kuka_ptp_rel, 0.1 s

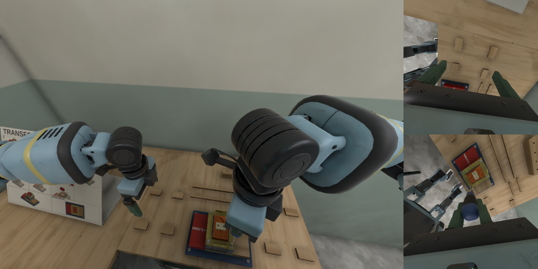R joints 113 27 -75 132 101 -101 -137, 307 -80 240, 0 0 -100, 89 -45 0, 29. L joints 110 44 -93 118 85 -87 -24, 426 175 131, 0 0 -100, 99 -15 0, 106. Torso joints 440. Head 0 38. Camera 181 0 564, 79 0 -62, 0 -100 0

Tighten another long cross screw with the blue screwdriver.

R: PTP_REL {A1 0.87, A2 0.30, A3 -0.98, A4 -0.15, A5 0.29, A6 1.07, A7 12.05}
R: GRIP(0.0)
L: PTP_REL {A1 -0.07, A2 0.00, A3 -0.04, A4 -0.04, A5 -0.04, A6 0.05, A7 -0.03}
